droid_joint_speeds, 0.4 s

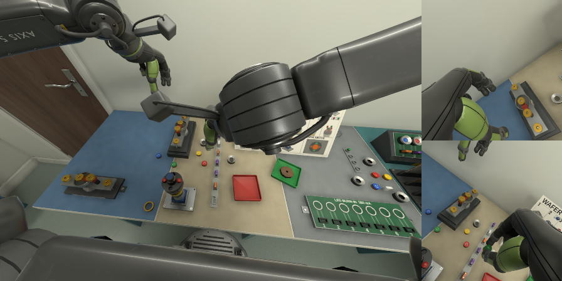R joints 128 19 -93 132 -97 76 -67, 315 36 274, 1 17 -99, 99 15 3, 0, tips 15 37 124, 16 58 125, 7 45 63, -10 42 56, -22 41 51. L joints 132 50 -109 112 -93 74 -119, 482 200 314, 0 0 -100, -100 1 0, 63, tips 15 -7 125, 24 -85 126, 6 -86 126, -10 -41 66, -22 -39 60. Torso joints 432. Base. Head 6 50. Camera 99 9 546, 63 6 -77, 10 -99 0

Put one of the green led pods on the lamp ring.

[-0.46, -0.20, 0.21, -0.44, 0.07, -0.77, -1.41, 1.00, 0.000, 0.000, 0.000, 0.000, 0.000, 0.000, 0.000, 0.000, 0.000, 0.000, 0.000, 0.000, 0.000, 0.000, 0.000, 0.00, 0.00, 0.00, -0.01, 0.00, 0.00, 0.00, 0.34, 0.000, 0.000, 0.000, 0.000, 0.000, 0.000, 0.000, 0.000, 0.000, 0.000, 0.000, 0.000, 0.000, 0.000, 0.000, -0.001, 0.000, 0.000, 0.000, 0.00, 0.00]
